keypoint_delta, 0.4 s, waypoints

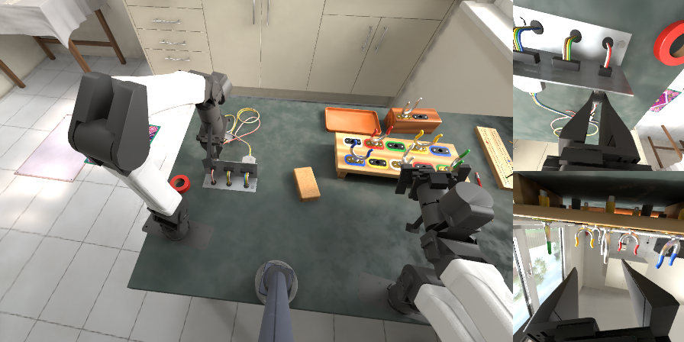R 432 504 329, 27 12 95, -93 30 23, 75. L -130 574 447, 1 99 14, -99 -1 12, 16. Camera 1393, 0 83 56, 100 0 0

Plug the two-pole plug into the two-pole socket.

R500500500 L500500497504500501495500502
